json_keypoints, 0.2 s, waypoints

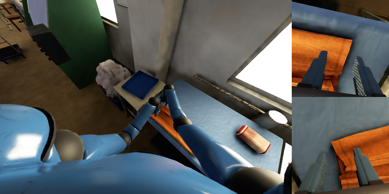R 607 -72 875, -4 3 -100, -56 -83 0, 46. L 491 8 875, 9 -6 -99, 55 83 0, 46. Base. Head 10 55. Camera 102 13 1682, 56 10 -82, 18 -98 0
{"right": {"points": [611.5, -75.5, 995.2, 624.8, -44.8, 875.4, 588.3, -99.5, 875.4]}, "left": {"points": [480.3, 15.1, 994.5, 509.1, 35.3, 875.1, 472.6, -19.4, 875.2]}, "base": [0.0, 0.0, 0.000], "head": [0.176, 0.961]}

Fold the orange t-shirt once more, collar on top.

{"right": {"points": [609.6, -77.6, 988.1, 622.9, -46.9, 868.3, 586.3, -101.6, 868.3]}, "left": {"points": [478.6, 13.6, 987.6, 507.3, 33.7, 868.2, 470.8, -20.9, 868.3]}, "base": [0.1, 0.0, 0.000]}
